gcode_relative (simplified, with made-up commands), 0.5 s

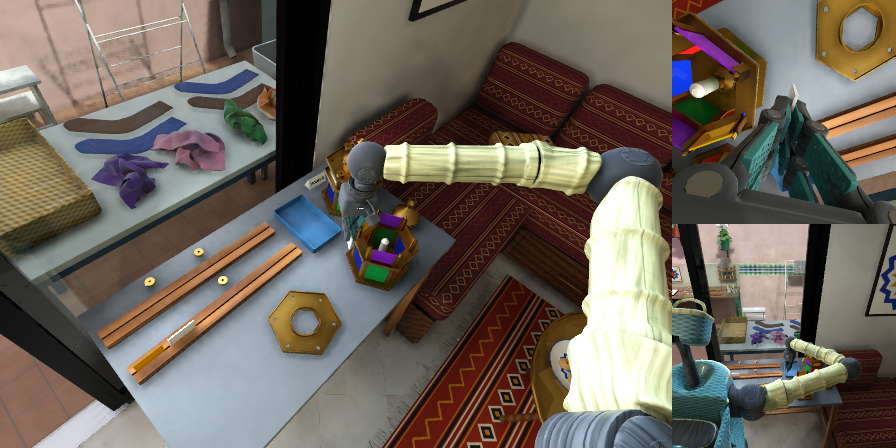R 641 -393 216, 0 0 -100, 52 86 0, 2. Base. Camera 278 83 948, 42 -48 -77, -63 -76 13

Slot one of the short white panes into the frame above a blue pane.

G91 G1 X-13.0 Y-50.5 Z3.4 A0.1 B0.0 C6.9 S0.0
